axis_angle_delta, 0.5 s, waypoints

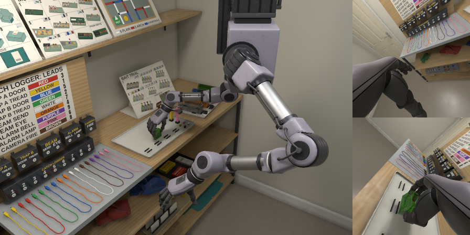R 440 -302 79, 15 -8 -99, 67 75 3, 41, tips 13 20 124, 24 82 126, 5 69 124, -13 71 121, -33 72 109. L 246 377 204, 0 0 -100, -100 0 0, 96, tips 15 12 123, 26 -105 124, 5 -106 125, -16 -106 122, -40 -102 103. Base. Camera 140 1272 1060, 10 -87 -49, -99 -11 -2

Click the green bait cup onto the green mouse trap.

right position: -2.5 -8.0 6.3; rotation: 0.00 0.05 -1.00 29.3; gripper: 2.4; thumb: 0.3 2.1 -0.4; index: -0.2 -2.2 -0.4; middle: 0.0 -0.4 0.0; ring: 0.0 -0.3 0.0; little: 0.1 -0.2 0.0
left position: 0.0 0.0 0.0
